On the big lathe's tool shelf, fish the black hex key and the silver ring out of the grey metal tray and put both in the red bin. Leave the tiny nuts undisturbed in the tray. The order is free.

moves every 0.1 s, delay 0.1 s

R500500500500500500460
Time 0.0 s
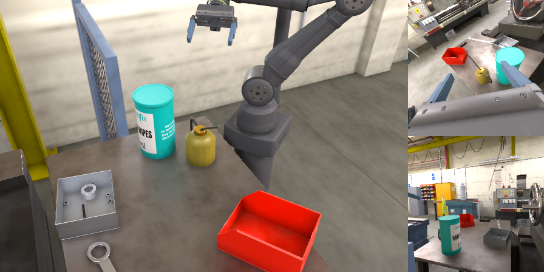C538 R504604498482539410402501520110

R495501495500500500460
R488504488500500500460
R478507479502500501500
R469509471504500503500
R463511465507500504466
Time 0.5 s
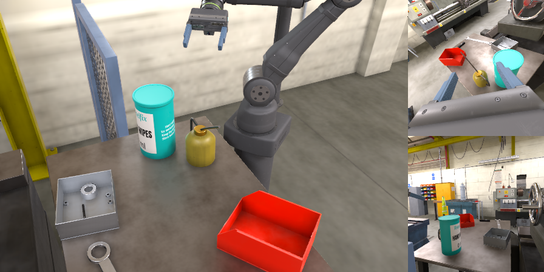C538 R498606492482541411402500520080

R460512462509501506500
R458512461511501507500
R458512460512500507500
R457512460513500507500
R458512460513499507500
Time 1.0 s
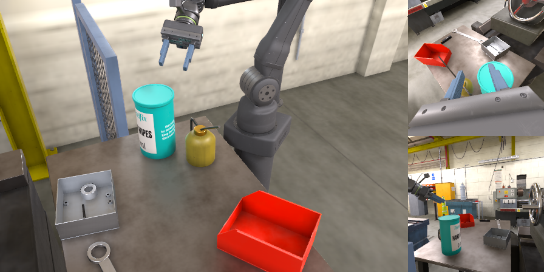C538 R477612472477555419403486518057

R458512461513499506500
R457513461514499505500
R459512462514498504500
R458512461515497502500
R459512462515497501500
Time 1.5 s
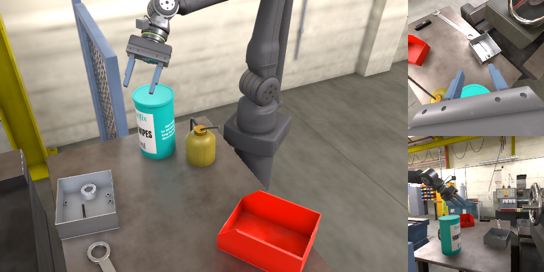C538 R456619451474571434404474510057

R460513463516497500500
R460516462516496499500
R461519463517496498500
R463524465517495497500
R466529467517495496500
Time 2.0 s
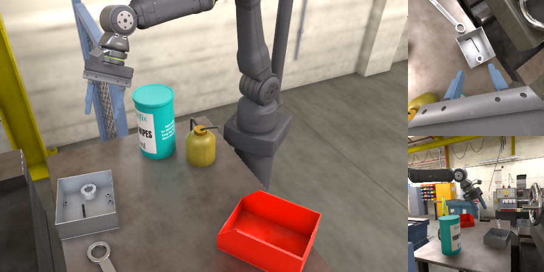C538 R436627432480588456403475495057

R470537472518495495500
R477544477518495494500
R484550486517494493500
R493554493517494493500
R498555498515495494500
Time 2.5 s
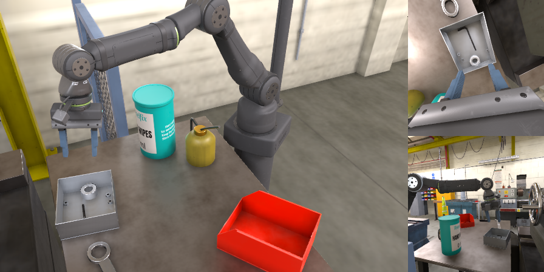C538 R424649420493599485403490479057

R500556499512496495500
R500548501507498496500
R500535500503499498500
R500521501
R501509500
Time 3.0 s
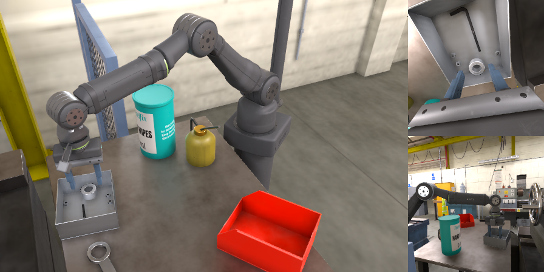C538 R423672420500600500403500474057

hold
hold
R500500500
R499502501498500500500
R499505502496500499500
R498508504494500498500
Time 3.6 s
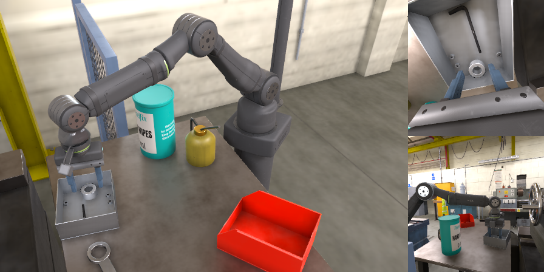C538 R423674420500600498403500474057

R498512503492500498500
R498511503
R500509501
R501506500
hold
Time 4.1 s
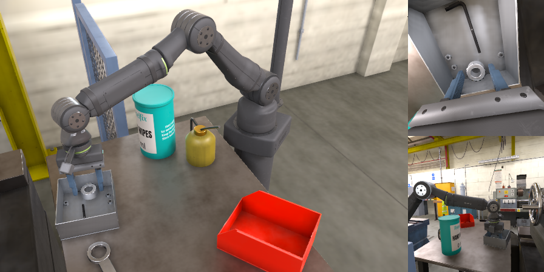C538 R423679421502600490403500474057

hold
R500499499500500500471
hold
R500500500
hold
hold
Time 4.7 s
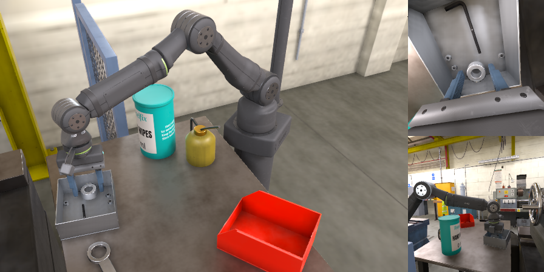C538 R423679421502600490403500474057

hold
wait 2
R500490500
R502479499499500500500
R509466497497500500500
R516462494496501501500
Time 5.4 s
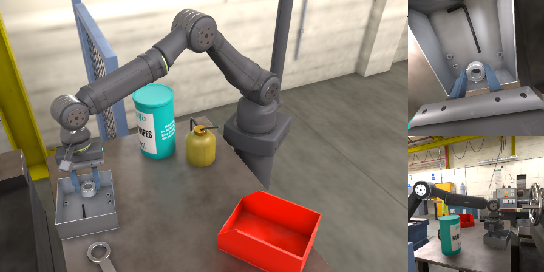C538 R423675421502599490403500474041

R519467493494501501500
R518480494494501501500
R511491497495500501500
R504497498
hold
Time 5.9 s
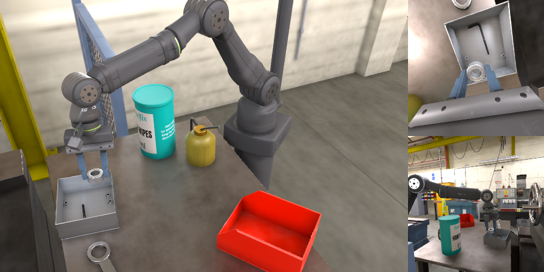C538 R431662419500598481403495475041

R500500500
R501499500
R509497497
R519495493498500500500
R531492489493501501500
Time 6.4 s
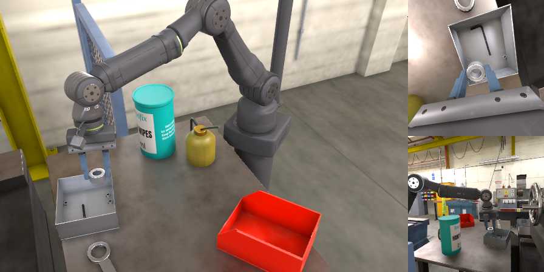C538 R434662418500598480403495475041

R540489486488502502500
R543488485484502503500
R541489485481502503500
R539490486480502503500
R539490486480502503500
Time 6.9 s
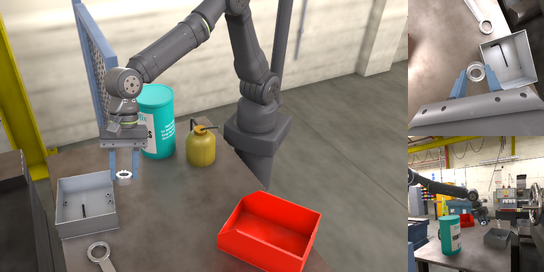C538 R453656410495590456403485481041

R540489486481502503500
R543488486482502502500
R548487484486501501500
R549488483492501500500
R552489481497502499500
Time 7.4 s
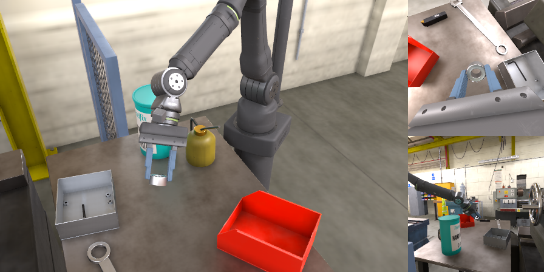C538 R476651403490573432403477490041

R554491481501502498500
R554494480507501497500
R550496482512501496500
R546500483516501495500
R539503486518502495500
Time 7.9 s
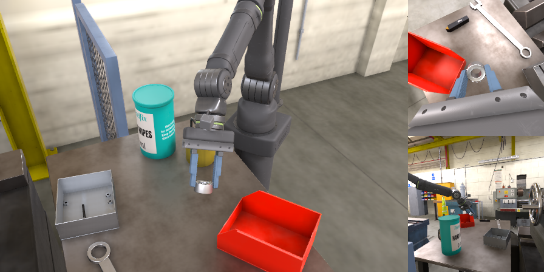C538 R503647393491580440402482491041

R534508487519502495500
R533511488519501495500
R531517489519501495500
R529522490519501496500
R526532491518501496500
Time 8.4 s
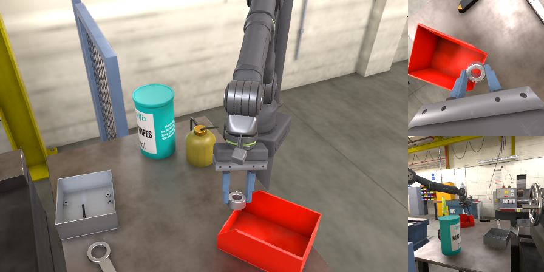C538 R521653387497596471401494489041

R523542492516501496500
R515548495510500497500
R507547497504500499500
R502537499
R501524500500500500513
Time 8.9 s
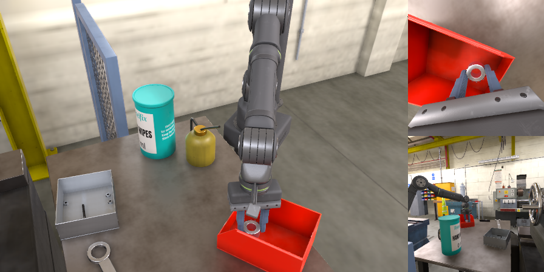C538 R529675384501599490401500490041

R500511500
R500504500
hold
hold
hold
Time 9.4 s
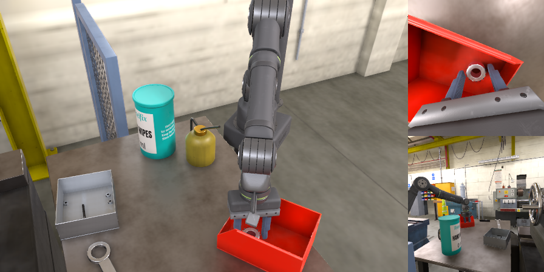C538 R529679384501599490401500490054

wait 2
R500490500
R499479500500500500476
R494464501498500501500
R487455502495499501500
R477455504489499502500
R470466505485499503500
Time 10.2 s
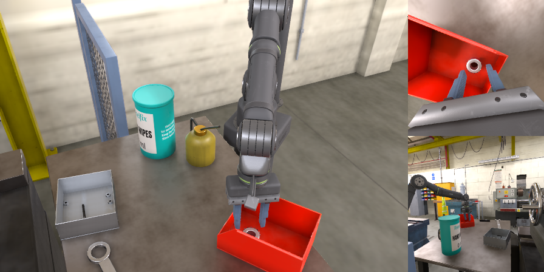C538 R527666385500599486401499489037

R466475506482498504500
R463482507481498505500
R463489506481498505500
R462492507481498505500
R461496506482498505500
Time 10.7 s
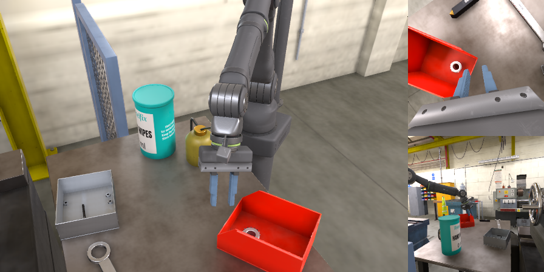C538 R509653388495590457401489488030

R459498507482498505500
R454500508484498505500
R448502510486498504500
R445504509491497503500
R444504510495497502500
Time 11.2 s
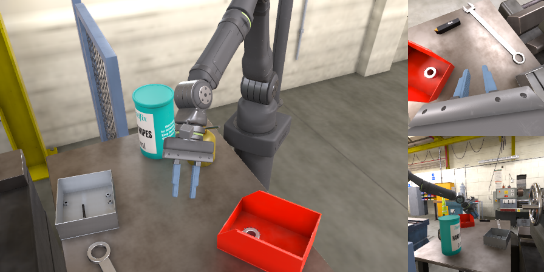C538 R487653391491573432403478489030

R445503509498496501500
R444505509502496500500
R446505508507496498500
R447504508513496497500
R449505509516495496500
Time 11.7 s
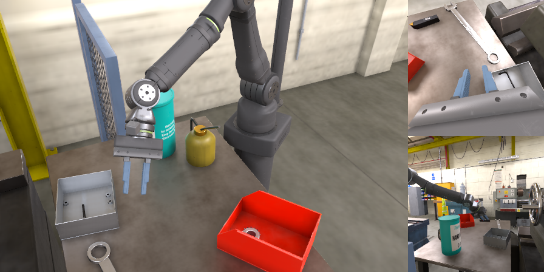C538 R458655396496572431404477483030

R450508509518495496500
R453513509518496495500
R456519507518496495500
R463529506515496496500
R473536504511497497500
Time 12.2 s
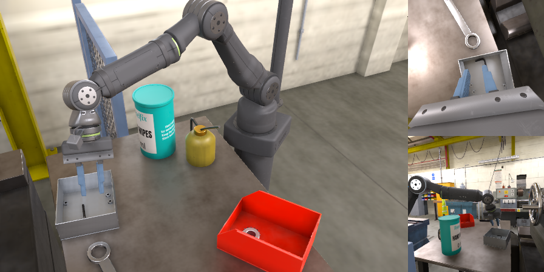C538 R432660400507590457405493470030

R484534503507498498500
R493526501
R499514500501500500500
hold
hold
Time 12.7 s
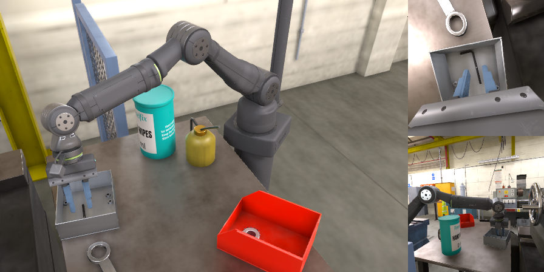C538 R424675402512594468406500466030

R500500500
hold
R501504498
R502508495
R502513493
R502514494
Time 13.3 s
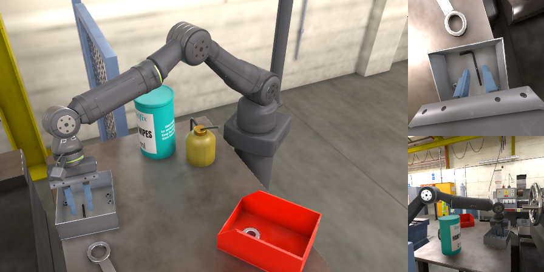C538 R425676401511594468406500466030

R501513497
R500508499
hold
hold
hold
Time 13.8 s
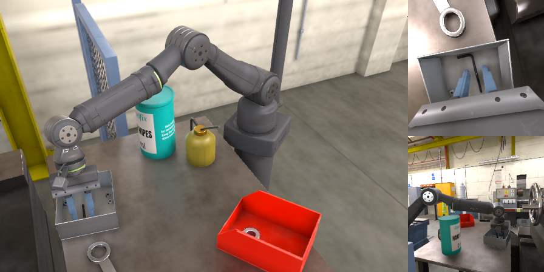C538 R425681399511594468406500466030

R500500500500500500470
hold
hold
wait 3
R500498500
R500491500
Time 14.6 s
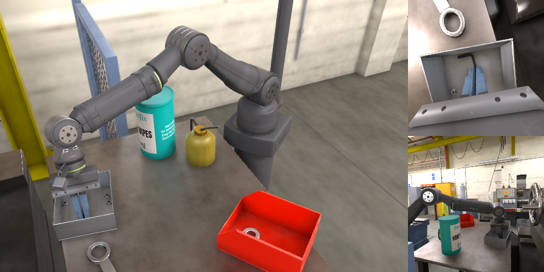C538 R425681399511594468406500466005

R500481500
R500469500
R500462500499500500500
R500465500498501500500
R500475500498501500500
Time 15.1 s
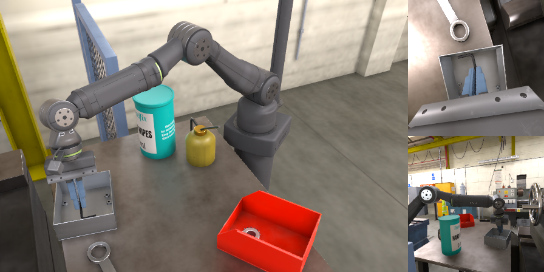C538 R425668399511594467406499466005

R500486500498500501500
hold
hold
R500500500
R502499499
R510498498
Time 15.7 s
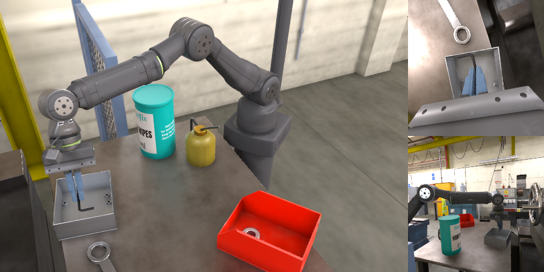C538 R425663399510593465406498467005

R521496495499501500500
R535492492496501501500
R547490489492501502500
R553488488488502504500
R554488488486503504500
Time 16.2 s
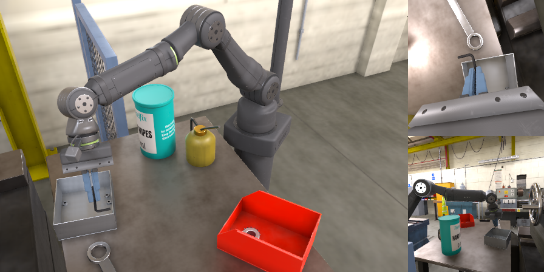C538 R439660396508591459405495468005

R556487488484503504500
R556488487484503504500
R555488487484503504500
R555488487486503503500
R555489488489503502500
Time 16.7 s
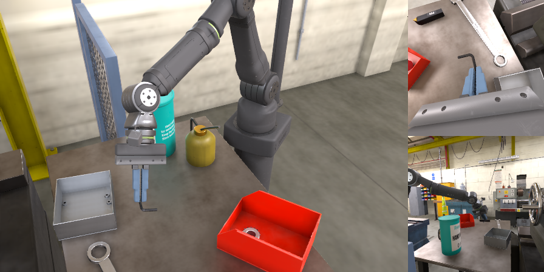C538 R468654389499577436405480477005

R556489487493502501500
R555488487497501500500
R555488487500501499500
R555488488502501499500
R557488487504501498500
